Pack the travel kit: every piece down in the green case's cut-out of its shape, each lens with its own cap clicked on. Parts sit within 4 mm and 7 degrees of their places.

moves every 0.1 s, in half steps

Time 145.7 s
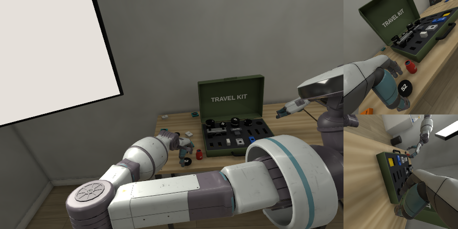C530 R647671492482579558405500470023t522528653i523588655m509554592e765633397 L494689444501600504459504409082t521493653i534391655m509391655e434608319

L502522500498500500500t500493500i500504500m500505500
L502528500
L500524500t500495500i500504500m500505500
L500516500t500496500i500504500m500505500
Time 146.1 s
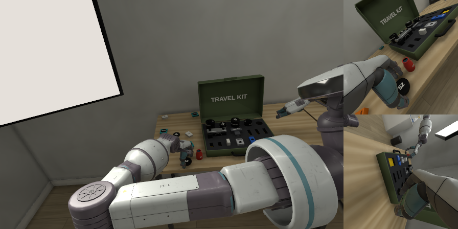C530 R647671492482579558405500470023t522528653i523588655m509554592e765633397 L495694444502600503459503409071t521487653i534395655m509396655e434610321

L500508500t500496500i500504500m500505500
L500504500t500496500i500505500m500505500
Lt500496500i500505500m500505500
Lt500496500i500505500m500505500
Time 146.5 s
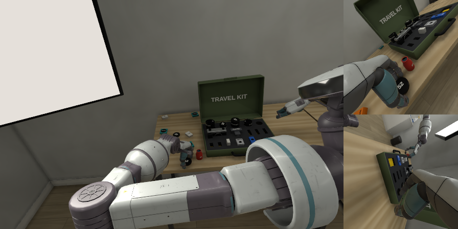C530 R647671492482579558405500470023t522528653i523588655m509554592e765633397 L495694444501600502460503409063t521485653i534401655m509402655e434611321

Lt500495500i500505500m500505500
Li500505500m500505500
Lt500495500i500506500m501506500
Lt500494500i500506500m501506500
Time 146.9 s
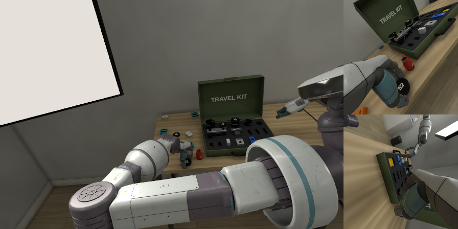C530 R647671492482579558405500470023t522528653i523588655m509554592e765633397 L495694444501600502460503409057t521485653i534407655m509408655e434611321

Lt500499500i500506500m500501500
Li500506500
Lt501492499i500503499m500505498
L500496500t502477497i499509497m500512496
